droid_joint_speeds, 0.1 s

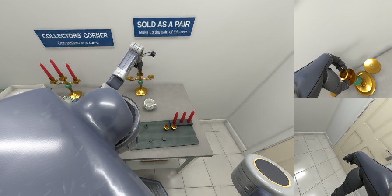R joints -26 72 86 123 -39 -103 -86, 398 -338 192, 0 0 -100, 100 0 0, 96, tips 15 -12 123, 21 106 124, 4 106 125, -13 107 122, -28 104 102. L joints 78 69 -52 65 33 -80 31, 444 690 212, 0 0 -100, -49 -87 0, 32, tips 15 -24 124, 24 -71 125, 6 -71 125, -10 -41 61, -21 -40 54. Torso joints 621. Base. Head 55 46. Camera 79 68 663, 40 57 -72, 82 -57 0

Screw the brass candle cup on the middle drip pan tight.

[0.00, 0.00, -0.01, 0.00, 0.00, -0.01, 0.00, 0.00, 0.000, 0.000, 0.000, 0.000, 0.000, 0.000, 0.000, 0.000, 0.000, 0.000, 0.000, 0.000, 0.000, 0.000, 0.000, -0.63, 0.20, 0.00, -0.57, -0.83, -0.87, 1.85, 0.67, 0.000, 0.000, 0.000, 0.000, 0.000, 0.000, 0.000, 0.000, 0.000, 0.002, -0.015, 0.004, 0.000, 0.000, 0.000, -0.001, 0.000, 0.000, 0.00, 0.00, 0.00]
